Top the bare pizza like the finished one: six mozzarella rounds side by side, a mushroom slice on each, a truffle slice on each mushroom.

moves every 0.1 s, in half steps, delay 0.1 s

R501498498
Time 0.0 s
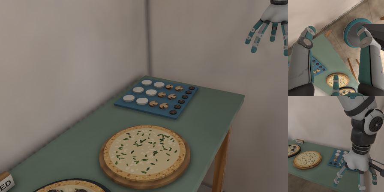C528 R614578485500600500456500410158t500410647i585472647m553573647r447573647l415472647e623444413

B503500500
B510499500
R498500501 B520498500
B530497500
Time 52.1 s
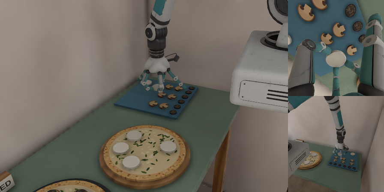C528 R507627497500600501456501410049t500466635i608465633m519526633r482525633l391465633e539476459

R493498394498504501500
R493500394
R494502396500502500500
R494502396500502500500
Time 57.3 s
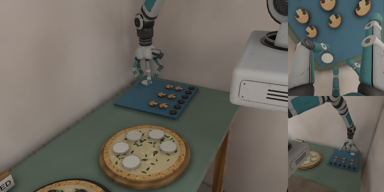C528 R495624535501600499405501530064t500460642i609465633m523533642r476532642l387463629e539496470

R497528571502534501500
R496528547502530501500
R498526523502524501500
R500518508502514499500
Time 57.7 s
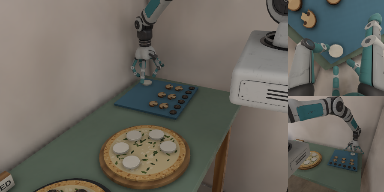C528 R495630546500600499413500549064t500460642i609465633m523533642r476532642l387463629e540509475

R501510502502506499500
hold
hold
hold
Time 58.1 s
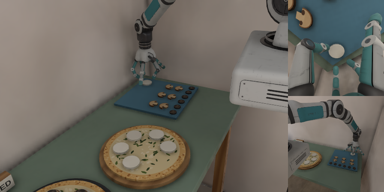C528 R494632547500600500415500553064t500460642i609465633m523533642r476532642l387463629e539512475

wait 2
R501498496
R500496494
R499496496
hold
R501498498
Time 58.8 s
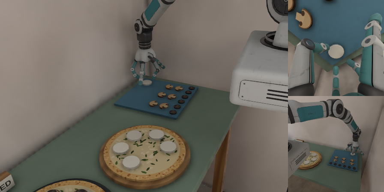C528 R494632547500600500415500553064t500460642i609465633m523533642r476532642l387463629e539512475

hold
R501506498
R501522498
R501530498
R502526499
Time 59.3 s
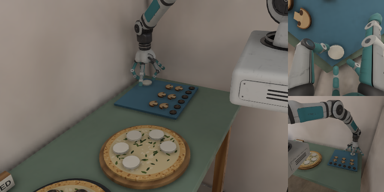C528 R494635547500600500415500553064t500460642i609465633m523533642r476532642l387463629e539516475

R502518499
R501514498
R501508498
R501504498
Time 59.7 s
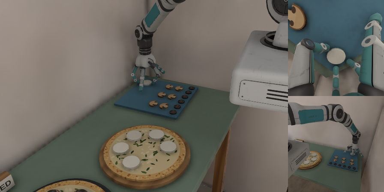C528 R494639547500600500415500553064t500460642i609465633m523533642r476532642l387463629e539519475

hold
Rr500501500
hold
R501506498t500504495m498497496r502498496
R501514498t500506494m496494492r504495492
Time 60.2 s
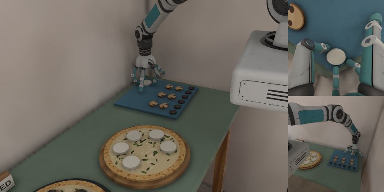C528 R494640547500600500415500553064t500460641i609465633m524532642r476532642l387463629e539519475

R503518497m497496494r503496494
Rt500503497m497496495r503496495
R501508498m497496497r503496497
R499506498t500501499
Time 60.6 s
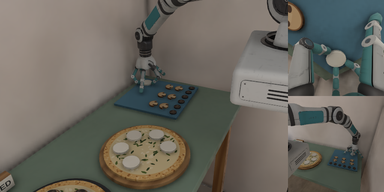C528 R495642547500600500415501553050t500466634i609465633m519527634r481527634l387463629e539521476

Rt500502499
R499502498t500504499
R501500498t500502501m499500499
R501498498i502499498m499499499r502498499l502501502
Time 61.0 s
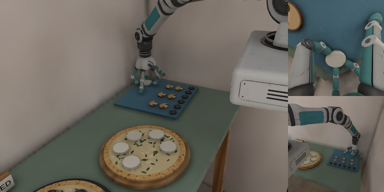C528 R494642547500600500415500553048t500467633i609465633m519525633r481525633l387463629e539522476

R501496498t500502500i501500499l503501503
R501496498l504501503
R501494498i501500499
R501488498l502501502
